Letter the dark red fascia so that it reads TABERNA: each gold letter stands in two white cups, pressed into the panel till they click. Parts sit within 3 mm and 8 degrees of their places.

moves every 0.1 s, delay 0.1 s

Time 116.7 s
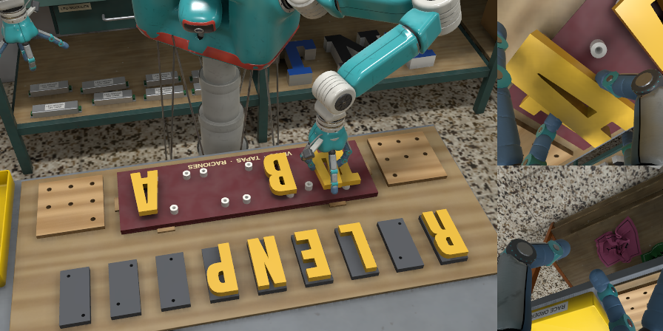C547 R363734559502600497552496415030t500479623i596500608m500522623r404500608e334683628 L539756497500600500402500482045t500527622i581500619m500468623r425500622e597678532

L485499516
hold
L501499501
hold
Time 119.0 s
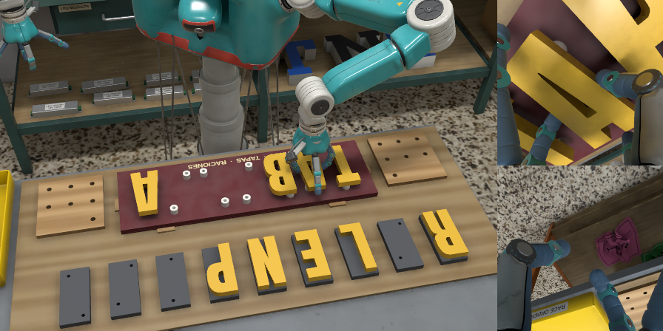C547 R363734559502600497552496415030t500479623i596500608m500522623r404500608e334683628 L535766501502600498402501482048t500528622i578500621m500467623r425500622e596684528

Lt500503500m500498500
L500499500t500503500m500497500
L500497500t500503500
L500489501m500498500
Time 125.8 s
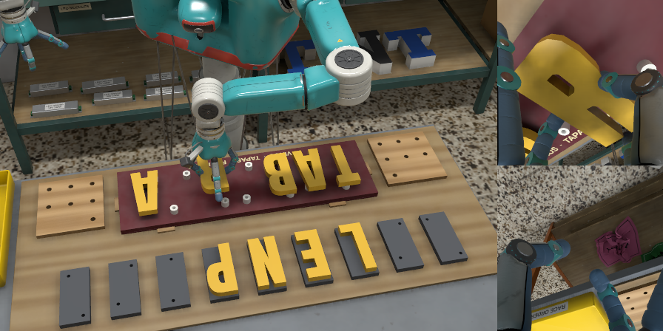C547 R363734559502600497552496415030t500479623i596500608m500522623r404500608e334683628 L479757489500600500402500482041t500526622i581500620m500472622r425500622e550696499

hold
L502509500501501500500
L503519500501502500500
L503517501
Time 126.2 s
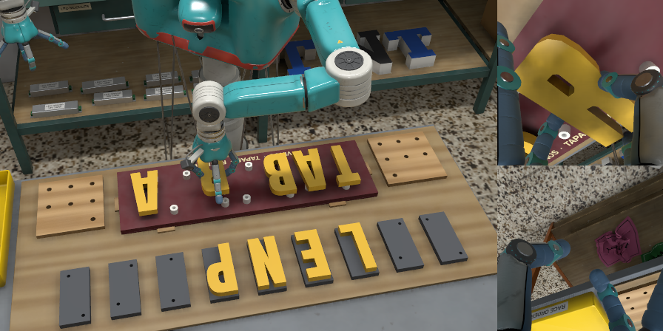C547 R363734559502600497552496415030t500479623i596500608m500522623r404500608e334683628 L480761489500600501401500483041t500526622i581500620m500472622r425500622e550699499

L501509502
L500505501
L500506501
L501507501
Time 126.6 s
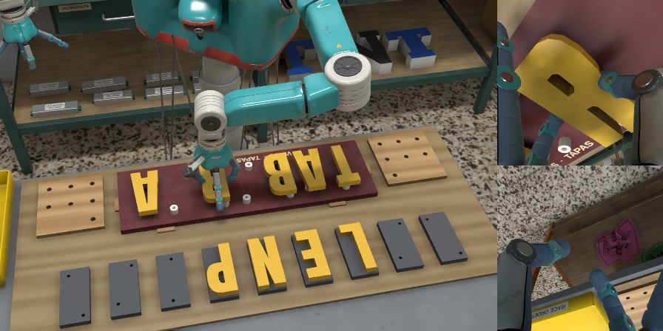C547 R363734559502600497552496415030t500479623i596500608m500522623r404500608e334683628 L480765489500600501401500483041t500526622i581500620m500472622r425500622e550701499

L501507500
L501503500
hold
hold
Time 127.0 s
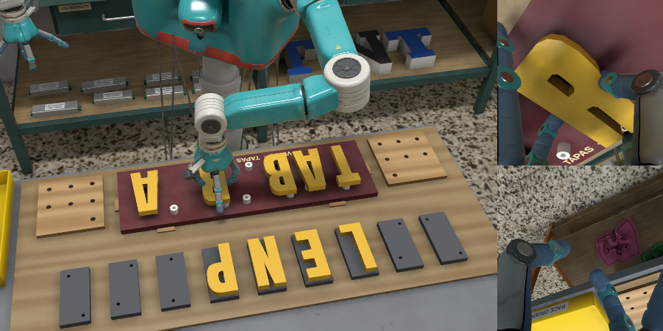C547 R363734559502600496552496415030t500479623i596500608m500522623r404500608e334682628 L480767489500600501401500483041t500526622i581500620m500472622r425500622e550702499

L501500500t500473485i503500498m500540474
L501498500t500490497i501500499m500516495
L500498500t500501500i501500500m500500501
Lt500502500m500498500
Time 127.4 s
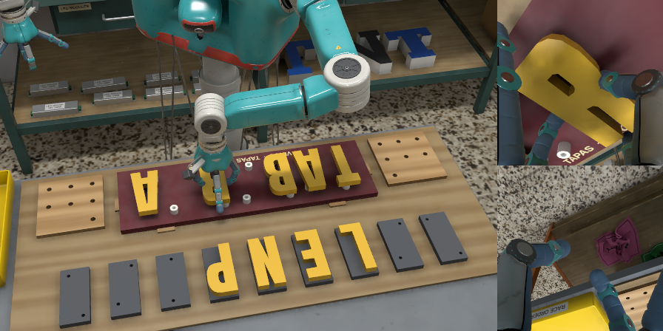C547 R363734559502600497552496415030t500479623i596500608m500522623r404500608e334683628 L480766489500600501401500483043t500528622i579500621m500471623r425500622e550701499

Lt500503500m500498500
L500497500t500503500m500497500
L501489500t500506501i508500495m500495500r490500495
L501480499i509500494r488500494
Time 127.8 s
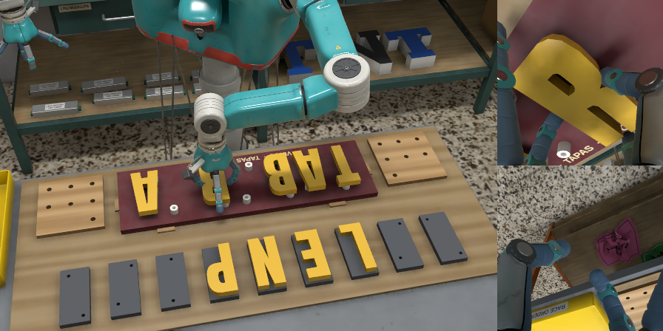C547 R363734559502600497552496415030t500479623i596500608m500522623r404500608e334683628 L480765489500600501401500483051t500532622i582500619m500467623r423500621e550701499

L504475494t500510501m500491500r486500491
L509476486i505500496r489500492
L517484472i504500497r491500493
L523494460500499500500r494500495
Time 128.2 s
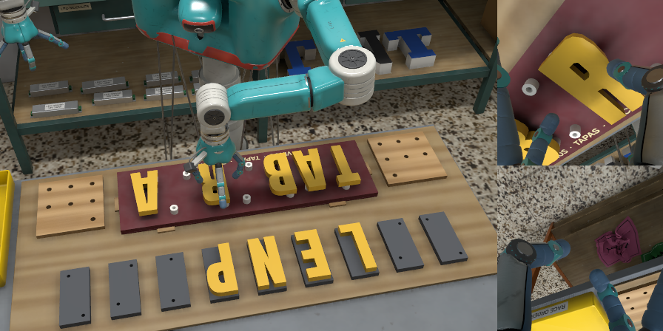C547 R363734559502600497552496415030t500479623i596500608m500522623r404500608e334683628 L484756482500600501401500483068t500541623i589500614m500459623r408500612e553696500

L526500455i504500497r496500497
L526501455i503500497
L526501455i503500497r498500498
L525501455i503500497r499500499
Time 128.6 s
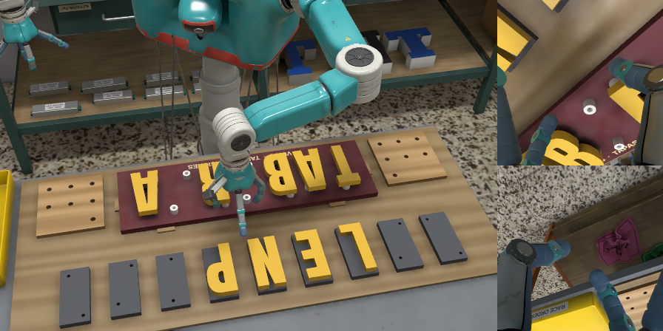C547 R363734559502600497552496415030t500479623i596500608m500522623r404500608e334683628 L495757461500600501402500482070t500542623i591500613m500458623r404500609e555696500

L525501456499499500500
L524501457i504500497
L522501461
L518501468499500500500
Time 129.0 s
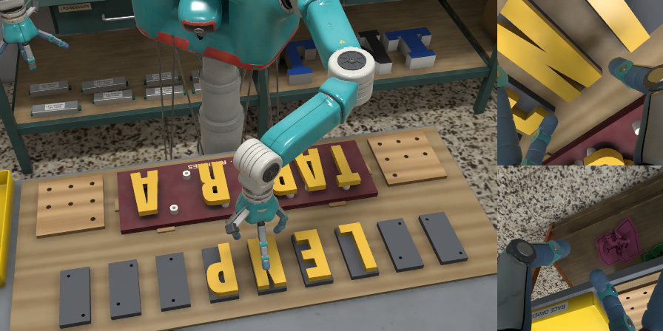C547 R363734559502600497552496415030t500479623i596500608m500522623r404500608e334683628 L505758442500600501402500482070t500542623i593500612m500458623r404500609e549698499

L511500482i503500497
Li503500497
hold
L501498501i502500498
